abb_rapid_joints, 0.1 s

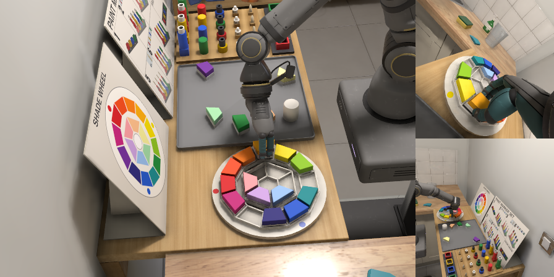R joints 19 13 32 115 38 53 -102, 395 172 48, 0 0 -100, -1 100 0, 25, tips 13 20 104, 18 58 105, 4 59 105. Torso joints 539. Base. Camera 468 880 865, 5 -67 -74, -100 2 -8
MoveAbsJ [19.1,12.9,32.2,114.8,38.0,52.7,-101.7], vmax, fine, tool0;
g_MoveTo 25.5;
Set_thumb [13.3,20.4,104.3];
Set_index [17.9,58.1,105.1];
Set_middle [3.6,58.8,105.1];
Set_torso [539.1];
Set_base [0.0,0.0,0.0];

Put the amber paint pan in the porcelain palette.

MoveAbsJ [19.0,14.0,32.2,115.5,38.1,51.1,-102.6], vmax, fine, tool0;
g_MoveTo 10.4;
Set_thumb [15.2,40.0,98.3];
Set_index [17.3,45.3,101.2];
Set_middle [3.6,52.7,103.1];
